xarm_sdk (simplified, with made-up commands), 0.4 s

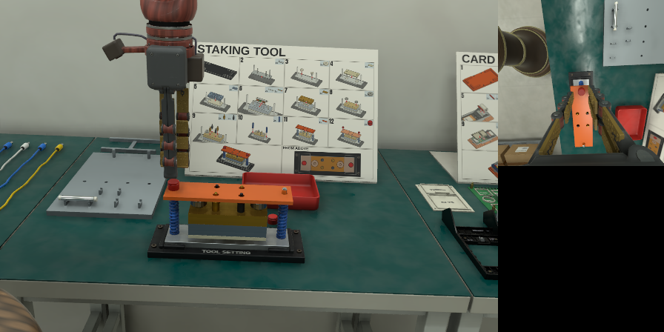R 562 -56 953, 1 0 -100, 97 22 1, 32. Camera -103 -321 1246, 90 20 -39, 23 -97 4
arm.set_servo_cartesian([561.6, -56.3, 952.6, 179.6, 0.1, 102.9])
arm.set_gripper_position(205)

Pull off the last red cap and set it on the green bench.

arm.set_servo_cartesian([562.1, -56.4, 925.7, 179.7, 0.1, 102.9])
